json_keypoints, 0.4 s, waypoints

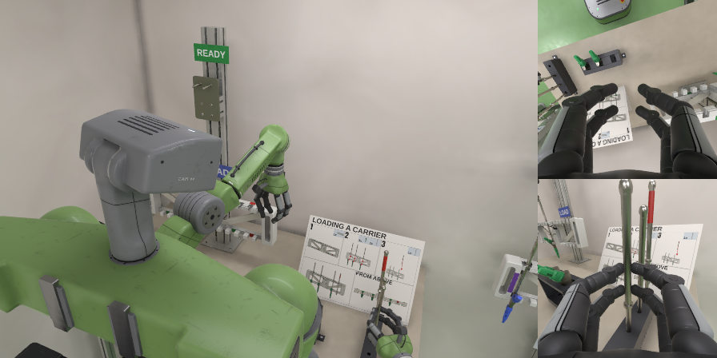R 585 -346 186, 86 51 0, 51 -86 0, 5, tips 18 -10 146, 18 11 146, -18 11 146, -18 -10 146. L 646 23 412, 0 1 -100, 31 95 0, 27, tips 18 22 147, 18 -21 147, -18 -21 147, -18 21 147. Base. Camera -293 -333 1056, 83 33 -46, 38 -93 2
{"right": {"points": [481.9, -406.9, 186.6, 578.9, -335.1, 186.4, 591.8, -356.9, 186.5], "thumb": [18.4, -9.8, 146.1], "index": [18.4, 11.4, 146.2], "middle": [-18.4, 11.2, 146.3], "ring": [-18.4, -10.1, 146.0]}, "left": {"points": [646.5, 22.1, 531.9, 653.6, 45.1, 412.0, 639.0, 0.3, 411.8], "thumb": [18.5, 21.6, 147.3], "index": [18.4, -21.5, 147.0], "middle": [-18.4, -21.3, 147.0], "ring": [-18.4, 20.9, 147.0]}, "base": [0.0, 0.0, 0.000]}

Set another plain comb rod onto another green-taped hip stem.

{"right": {"points": [482.6, -393.9, 321.3, 580.9, -324.4, 321.1, 591.1, -341.6, 321.1], "thumb": [18.4, 2.8, 140.3], "index": [18.4, -8.2, 137.2], "middle": [-18.4, -8.4, 137.2], "ring": [-18.4, 8.4, 137.2]}, "left": {"points": [646.0, 22.3, 532.1, 653.2, 45.2, 412.2, 638.6, 0.6, 412.0], "index": [18.4, -21.4, 147.1], "middle": [-18.4, -21.2, 147.0], "ring": [-18.4, 20.8, 147.0]}, "base": [0.1, 0.1, 0.000]}
